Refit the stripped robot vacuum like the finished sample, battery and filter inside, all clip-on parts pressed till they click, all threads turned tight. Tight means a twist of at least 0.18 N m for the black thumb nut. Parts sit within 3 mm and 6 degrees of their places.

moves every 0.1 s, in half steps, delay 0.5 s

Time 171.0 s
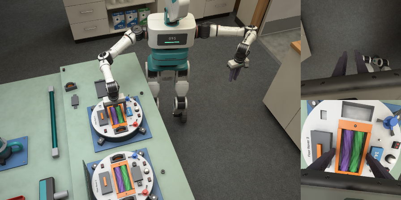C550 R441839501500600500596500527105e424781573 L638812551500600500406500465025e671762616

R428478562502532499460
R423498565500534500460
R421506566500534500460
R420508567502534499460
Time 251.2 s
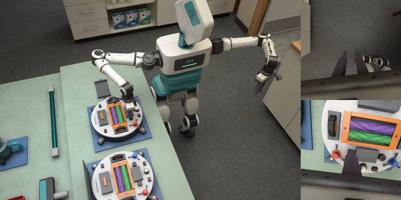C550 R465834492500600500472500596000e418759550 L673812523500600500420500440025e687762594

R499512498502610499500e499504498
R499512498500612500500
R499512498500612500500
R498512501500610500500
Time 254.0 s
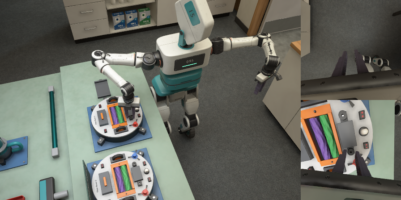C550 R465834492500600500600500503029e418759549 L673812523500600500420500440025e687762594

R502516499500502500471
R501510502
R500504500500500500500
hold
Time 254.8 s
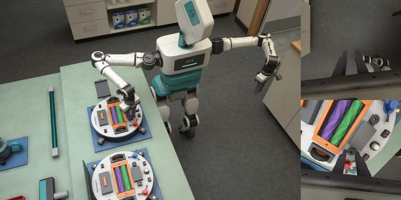C550 R466837491500600500574500567029e418760548 L673812523500600500420500440025e687762594

R496500498500544500500
R496500498500556500500
R496500498500554500500
R496500498501536502500
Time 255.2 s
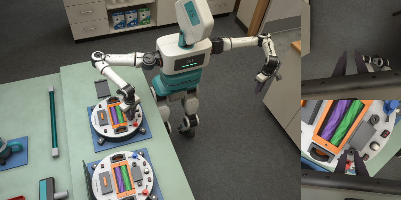C550 R467837491500600500575500566022e418760548 L673812523500600500420500440025e687762594

hold
hold
R497500499498504501510
R497500499498504501507
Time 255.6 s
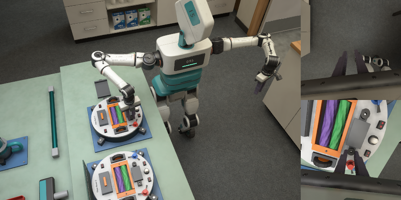C550 R466837490501600500593499537023e418759548 L673812523500600500420500440025e687762594

hold
hold
R500496500500502500500
R504474499500502500500
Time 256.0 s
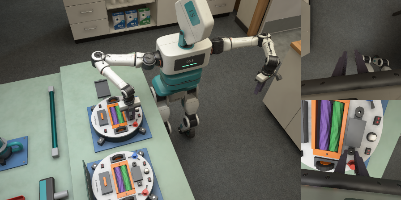C550 R466837490500600500595500532023e418759548 L673812523500600500420500440025e687762594

R511450495500506500500e499514491
R528436489500516500500
R545432480502528499540
R552434478502532499540
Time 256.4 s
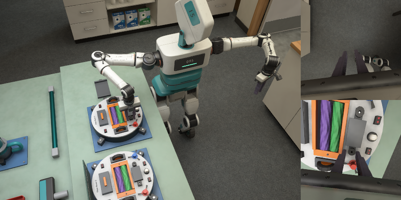C550 R466836490500600500595500531030e418759548 L673812523500600500420500440025e687762594

R556436480500534500540
R559438485500534500540
R559440488503532501540
R552446492501528502535
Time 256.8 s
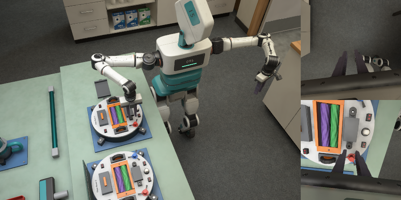C550 R470825488500600500598500522030e418762545 L673812523500600500420500440025e687762594

R544454495500526500500
R543458496502524499500e529484450 Le499500498
R547454498500526500500e529462457
R550448500500528500500e535448458
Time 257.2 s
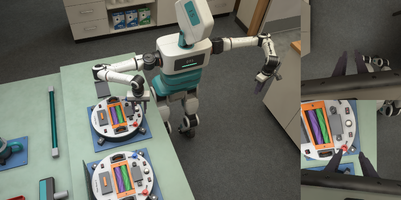C550 R484809484500600500600500493070e424768522 L673812523500600500420500440025e687762594

R551450505500528500500e534450464
R548458507499528498500e534460468
R533482507499520498500e523478480
R516508502500510500500
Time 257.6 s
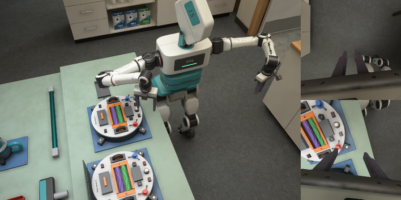C550 R494798483500600500597500474090e432765508 L673812523500600500420500440025e687762594

R503516501
hold
R500502500
hold
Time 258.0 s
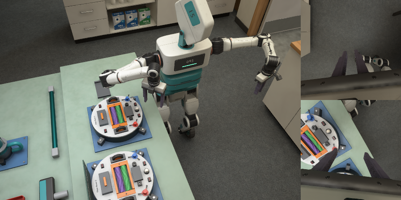C550 R504790485500600500590500456090e439756502 L673812523500600500420500440025e687762594

hold
R500500500
hold
hold
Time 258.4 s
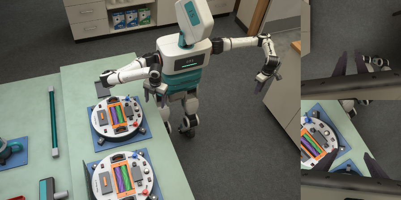C550 R504792485500600500589500454090e439757502 L673812523500600500420500440025e687762594

hold
hold
hold
hold
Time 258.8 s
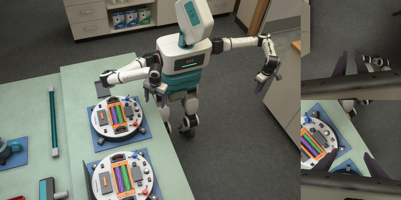C550 R504792485500600500589500455090e439757502 L673812523500600500420500440025e687762594

hold
hold
hold
hold
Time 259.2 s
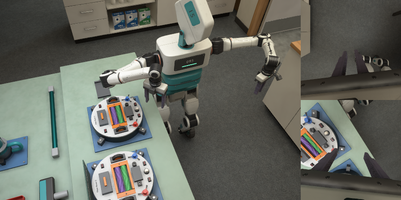C550 R504792485500600500589500455090e439757502 L673812523500600500420500440025e687762594

done
